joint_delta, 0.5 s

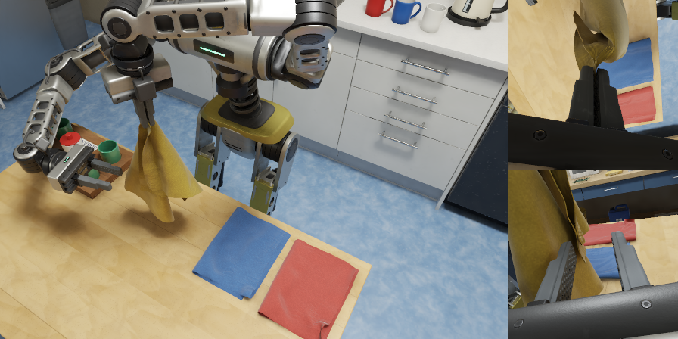R joints 61 40 -73 76 -20 70 -97, 457 -53 1035, -24 97 -3, 97 24 0, 36. L joints 140 17 -115 90 -41 84 122, 397 41 1203, -1 -4 -100, -88 47 -1, 2. Torso joints 446. Base. Camera 807 524 1691, -60 -35 -72, -51 86 1

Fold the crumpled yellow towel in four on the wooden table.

R500500500501500500500500 L432594531495569466453498 B500500500
